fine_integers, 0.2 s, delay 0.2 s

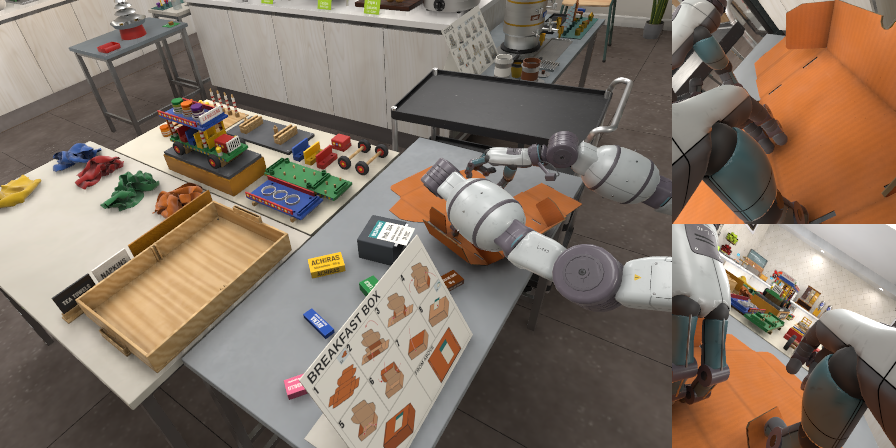R 957 -92 77, 47 19 -86, 81 32 50, 39, tips 22 17 145, 22 99 147, 8 54 93. L 910 49 25, 9 -3 -100, 20 98 -1, 78, tips 21 -8 153, 30 -107 154, 6 -107 155. Base. Camera 383 1022 959, 58 -50 -64, -72 -69 -11
95666,-9222,7679,15662,22996,6227,3883,2233,1744,14511,2213,9913,14658,850,5421,9305,91005,4868,2542,3123,30332,-272,7832,2113,-837,15337,2971,-10724,15437,610,-10693,15455,0,0,0

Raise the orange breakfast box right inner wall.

89591,-15919,12032,15733,23263,5970,3956,2307,1670,14465,2157,9934,14636,824,5426,9352,84817,3015,2924,3108,30308,-295,8851,2113,-437,15337,2990,-11250,15436,607,-11238,15454,-16,6,1
